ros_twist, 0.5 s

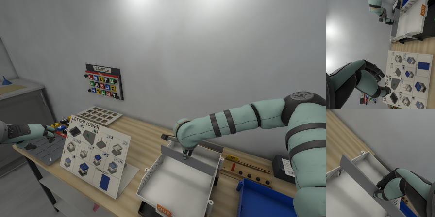R 454 -333 229, -2 10 -99, 56 -82 -10, 1, tips 11 31 105, 18 44 105, 2 45 105. L 550 130 397, 55 5 -84, -27 95 -12, 28, tips 12 -19 105, 18 -60 106, 3 -60 105. Base. Head -26 26. Camera 92 -41 697, 79 -39 -47, -44 -90 1

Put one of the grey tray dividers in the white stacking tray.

right_twist: {linear: {x: -0.003, y: -0.002, z: -0.024}, angular: {x: 0.01, y: -0.02, z: 0.00}}
right_gripper: {position: 0.000}
right_thumb: {thumb_x: 0.000, thumb_y: 0.000, thumb_z: 0.000}
right_index: {index_x: 0.000, index_y: 0.000, index_z: 0.000}
right_middle: {middle_x: 0.000, middle_y: 0.000, middle_z: 0.000}
left_twist: {linear: {x: 0.000, y: 0.000, z: 0.000}, angular: {x: 0.00, y: 0.00, z: 0.00}}
left_gripper: {position: 0.028}
left_thumb: {thumb_x: 0.000, thumb_y: 0.000, thumb_z: 0.000}
left_index: {index_x: 0.000, index_y: 0.000, index_z: 0.000}
left_middle: {middle_x: 0.000, middle_y: 0.000, middle_z: 0.000}
cmd_vel: {linear: {x: 0.000, y: 0.000}, angular: {z: 0.000}}
head: {pan: 0.00, tilt: 0.00}
